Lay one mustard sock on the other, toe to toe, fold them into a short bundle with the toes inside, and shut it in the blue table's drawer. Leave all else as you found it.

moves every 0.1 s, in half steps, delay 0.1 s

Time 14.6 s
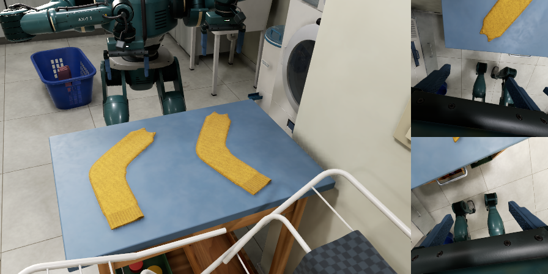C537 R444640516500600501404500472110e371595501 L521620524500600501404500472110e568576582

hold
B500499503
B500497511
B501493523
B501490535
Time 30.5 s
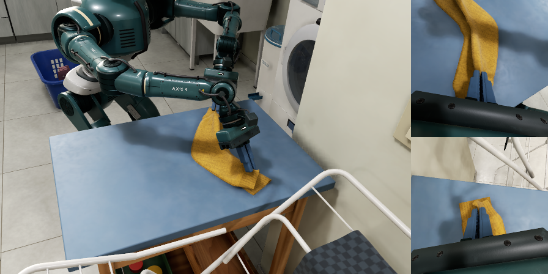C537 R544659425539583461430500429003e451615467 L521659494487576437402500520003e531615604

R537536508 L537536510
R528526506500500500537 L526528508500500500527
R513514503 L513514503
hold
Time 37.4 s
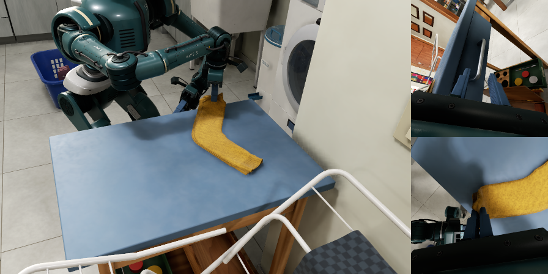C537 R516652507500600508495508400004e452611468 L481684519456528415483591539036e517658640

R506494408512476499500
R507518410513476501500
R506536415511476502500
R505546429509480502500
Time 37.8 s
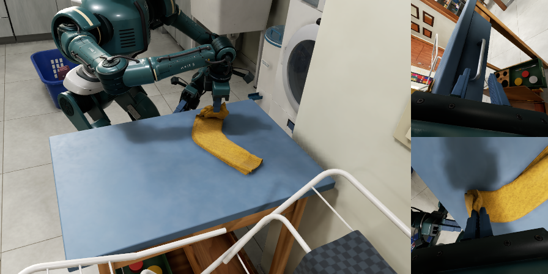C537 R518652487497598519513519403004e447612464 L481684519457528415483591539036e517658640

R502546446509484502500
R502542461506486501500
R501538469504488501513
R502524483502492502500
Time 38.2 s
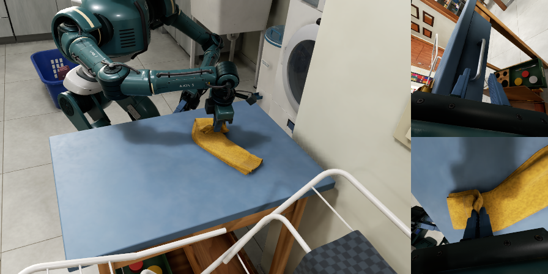C537 R518663475493597525525526407008e447618464 L481684519457528415483591539036e517658640

R501510496
R500502500
R500500498
R504498483
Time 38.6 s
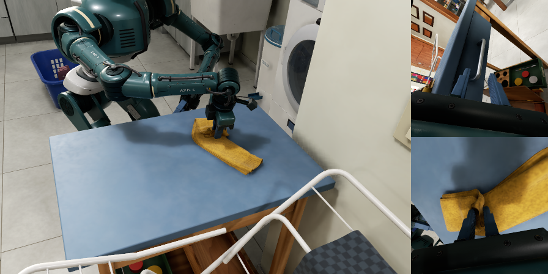C537 R519664474493597525526526407017e448618465 L481684519456528415483591539036e517658640

R510494463
R511478459496500499500
R509462467491500498518
R503454495485504495500e492468492
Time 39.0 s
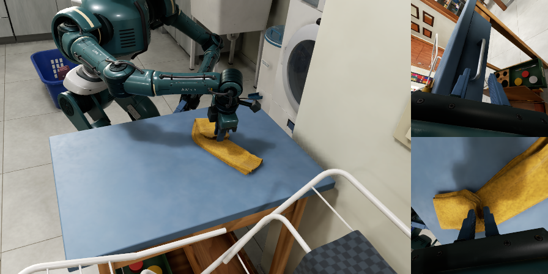C537 R521661467493597523526524406017e450616466 L481684519456528415483591539036e517658640

R493456526478508495540e477468480
R483474553474512495540
R476498569474516495540
R476506575476516495540
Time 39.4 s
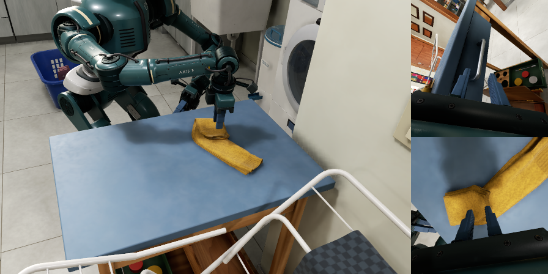C537 R518654475498600506520507402027e446610464 L481684519456528415483591539036e517659640

R477508573476516495532
R480506560481514496500
R485504544487510497500
R493504524494506499500
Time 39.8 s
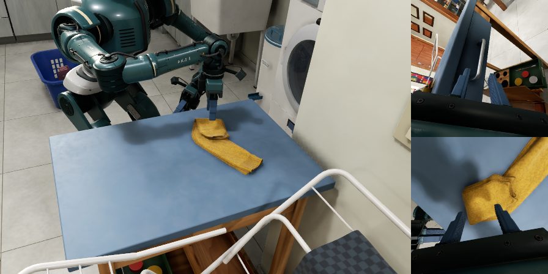C537 R513655489501599490509489401063e445610463 L481684519456528415483591539036e517658640

R498502509
hold
hold
R500518500
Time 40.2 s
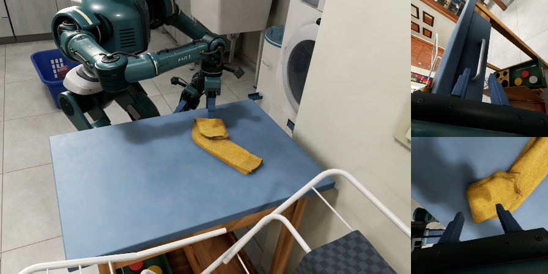C537 R513655491501599488507488401064e446610463 L481684519456528415483591539036e517658640

R500536500
R502546500500498500500
R502546502
R500542502
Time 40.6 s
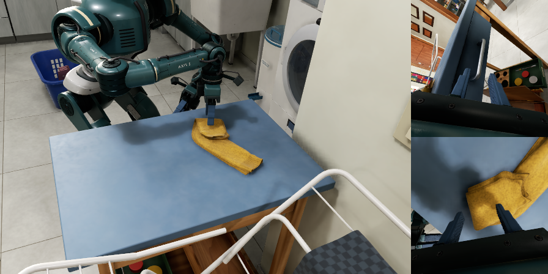C537 R513664491501599488508488401064e446615463 L481684519456528415483591539036e517658640

R500536502e500510500
R500524500
R500524500498500500460
R500524500498500500460
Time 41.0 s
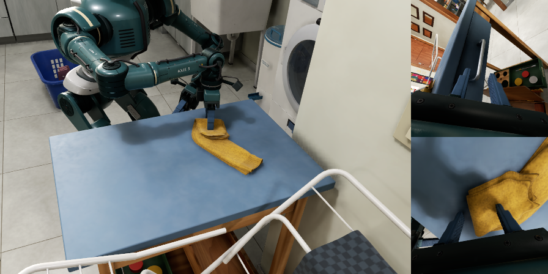C537 R513667491501599489508489401063e446615463 L481684519456528415483591539036e518659640

R500524500498500500460
hold
hold
R501522496496500501460
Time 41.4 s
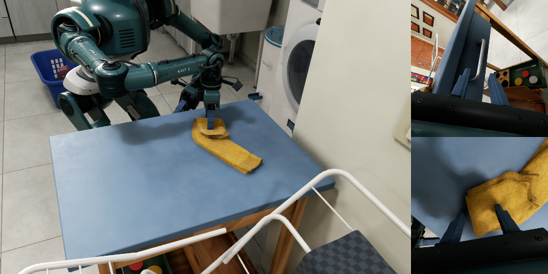C537 R513667492502599490508490401056e446615463 L481684519457528415483591539036e518659640

R502522489496500501460
R499522494496500501490
R498522502500500502490
R497522505502500502490
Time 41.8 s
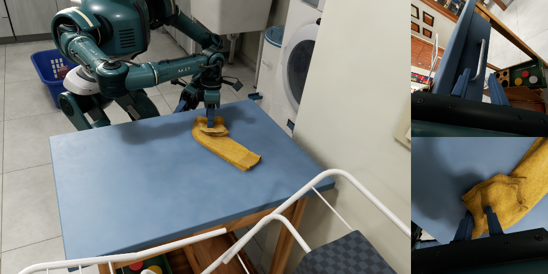C537 R513667491502599487508486401030e446615463 L481684519457528415483591539036e518659640

R498522502502500502490
R497522505505498503491
R497522505505498503491
R497522505505500503491
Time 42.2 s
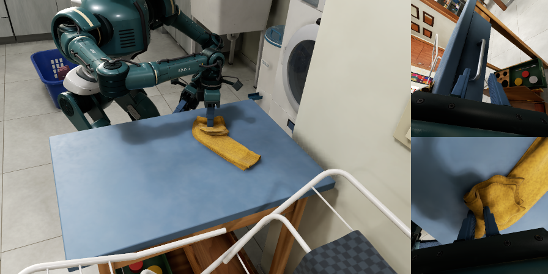C537 R513667491502599486508486401014e446615463 L481684519457528415483591539036e518659640

R497524505505500503494
R497524505505500503495
hold
hold
R500510500507496503500
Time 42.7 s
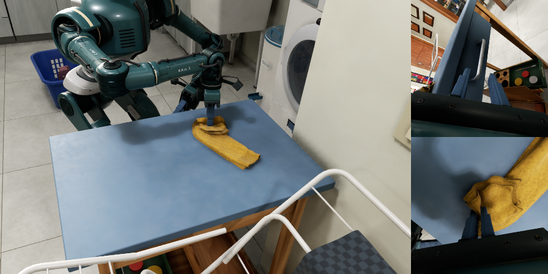C537 R513666491502599486508486401007e446615463 L481684519457528415483591539036e518659640

R504486491511490504500
R511456477511484504500
R518428463509480502500
R526422451504474499500
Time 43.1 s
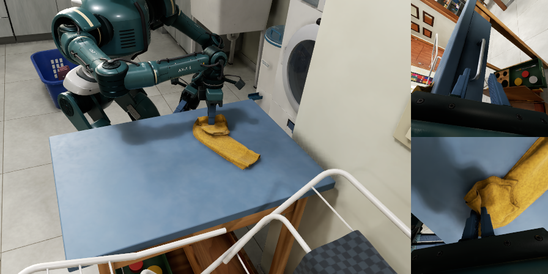C537 R515662488501600492515492401007e446613463 L481684519456528415483591539036e518659640

R533432437498468498500
R539454426491466498500
R542478421489466496500
R541504417489466494500
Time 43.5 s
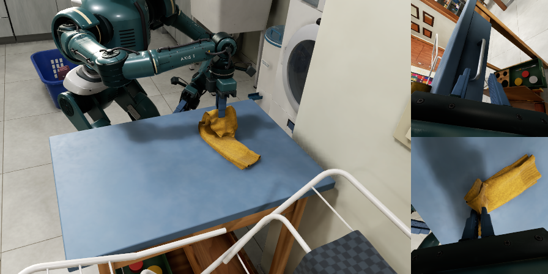C537 R522648475504600491536491407007e447607465 L481684519457528415483591539036e518659640

R541526419489466494500e508500508
R537542428489466494500e508510507
R532544440490470494500
R525546454492474493500
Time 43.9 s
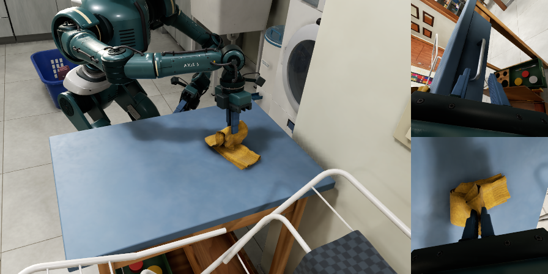C537 R531653456511598485560481422007e451608467 L481684519457528415483591539036e518658640

R519540465493478495500
R511528477495486497518
R504514491498494498500
R502504498498498498500
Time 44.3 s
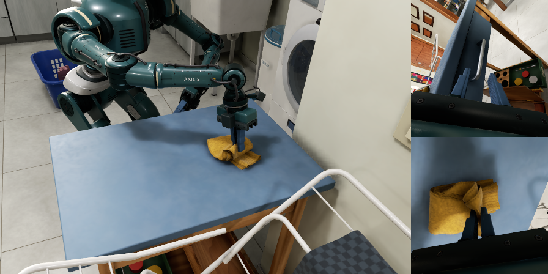C537 R535660450516597484569477432017e451612467 L481684519456528415483591539036e518659640

R500500500
R508494492500500500540
R523480476
R526462478502502500540
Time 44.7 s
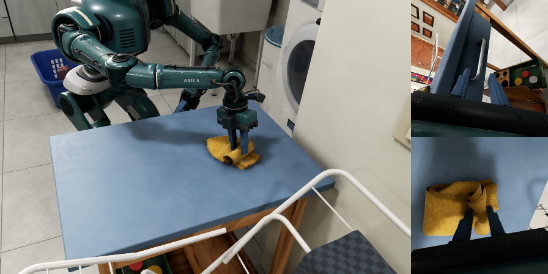C537 R536660449517597483570476432034e452611468 L481684519456528415483591539036e518659640

R512444489502508500540
R495448503502518502540
R483472516507528503540
R478492521509534504540
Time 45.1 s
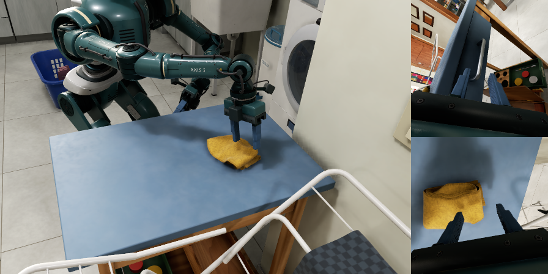C537 R538649447515598484563478425074e457606474 L481684519456528415483591539036e518659640

R477498524509536504500
R479498523507532505500
R482498518507526503500
R488500511506538499500e494494493
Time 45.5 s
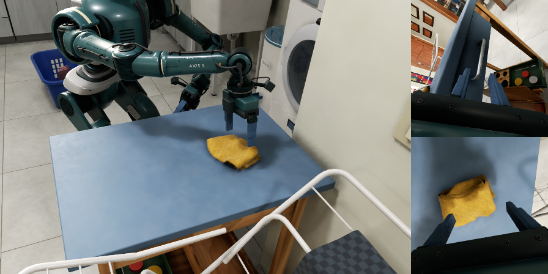C537 R533648451508599487545485412106e456606472 L481684519456528415483591539036e518659640

R495500503507564494500
R500500502506584490500
R500502502506592489500
R500500500506594489500
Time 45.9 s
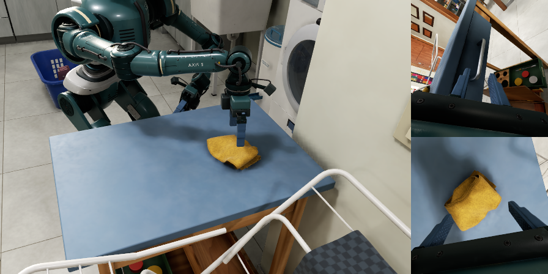C537 R532648452506599488501488401110e455606471 L481684519456528415483591539036e518659640

R500500498506592489500
R500500500508592488500e502496500
R500500500508594488500
R500498500504572491500
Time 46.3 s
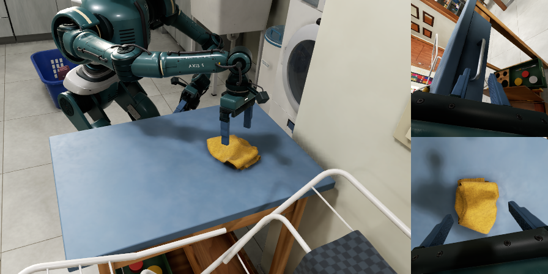C537 R532648453506599489435496424110e455606472 L481684519456528415483591539036e517658640

R500502500501532496500
hold
R500500500500500500500
hold
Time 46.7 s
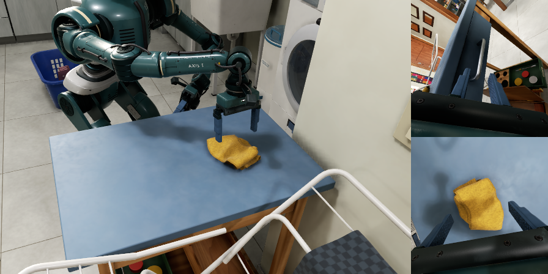C537 R532648452507599489414500449110e455606471 L481684519456528415483591539036e517658640

R499510504 L496502491
R498526509 L489508476
R498544511 L482512463
R498554511 L481514459e502506454
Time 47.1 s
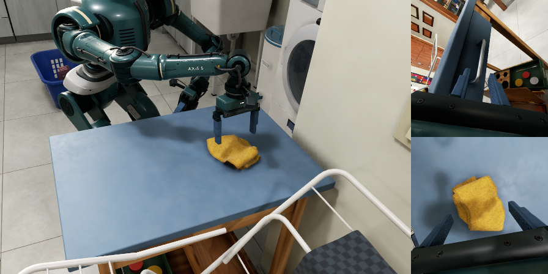C537 R532654454506599489414500449110e454609470 L478686514456528415483591539036e517660634

R499556506 L481514461e502506454
R498556502 L482514463e499506459
R500552500 L486510472
R500544498 L495504487
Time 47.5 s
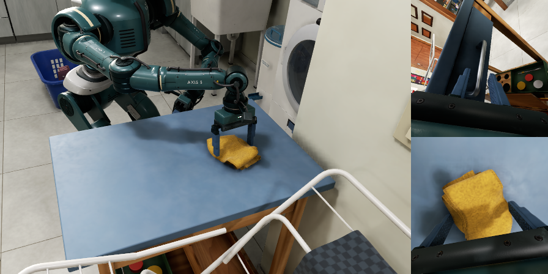C537 R531665455506599489414500449110e453614469 L474688507456528415483591539036e517661627

R500530500
hold
R500522500502500500490 L502502500500500500464
R500522500502500500490
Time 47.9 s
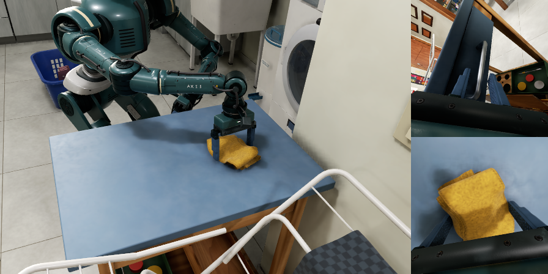C537 R531667455507599488414500449104e453616469 L474688506456528415484591538036e517661625

R500522500502500502490
R500522502502500500490
R500522500502500500490
R500522500502500500490
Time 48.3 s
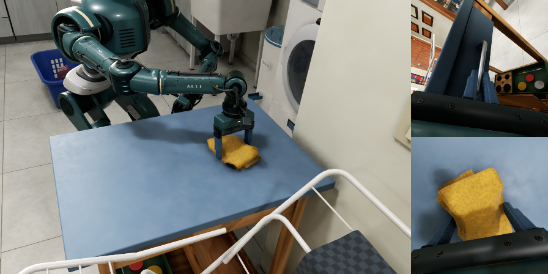C537 R531667455507599488414500450085e453616469 L474688506457528414483591538010e517661626

R500522502502500500490
R500522502502500500490
R500522502502500500490
R500522500502500500490
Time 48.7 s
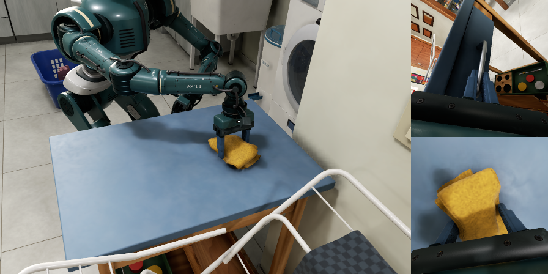C537 R531667455506599488414499450067e453616469 L474688506457528414483591538010e517662626

R502522500502500500490
R502522500502500500490
R502522502502500500490
R500522502502500500490
